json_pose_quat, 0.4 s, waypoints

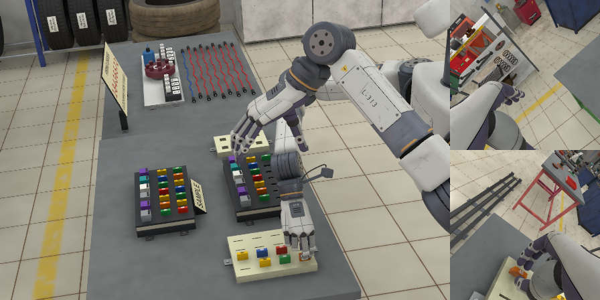R 411 25 902, 0 0 -100, -11 99 0, 15, tips 14 32 124, 23 62 125, 7 62 125, -10 41 66, -22 40 59. L 501 303 1366, 0 0 -100, -100 0 0, 96, tips 15 12 123, 21 -106 124, 4 -106 125, -13 -107 122, -28 -104 102. Base. Camera 563 1287 1922, 2 -87 -49, -100 2 -8
{"right": {"position": [0.411, 0.025, 0.902], "rotation": [0.002, 0.055, -0.998, 0.001], "gripper": 0.015, "thumb": [0.014, 0.032, 0.124], "index": [0.023, 0.062, 0.125], "middle": [0.007, 0.062, 0.125], "ring": [-0.010, 0.041, 0.066], "little": [-0.022, 0.040, 0.059]}, "left": {"position": [0.501, 0.303, 1.366], "rotation": [0.000, -0.707, 0.707, 0.000], "gripper": 0.096, "thumb": [0.015, 0.012, 0.123], "index": [0.021, -0.106, 0.124], "middle": [0.004, -0.106, 0.125], "ring": [-0.013, -0.107, 0.122], "little": [-0.028, -0.104, 0.102]}, "base": [0.000, 0.000, 0.000]}

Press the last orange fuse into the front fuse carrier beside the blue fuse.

{"right": {"position": [0.411, 0.025, 0.896], "rotation": [0.001, 0.055, -0.998, 0.000]}}
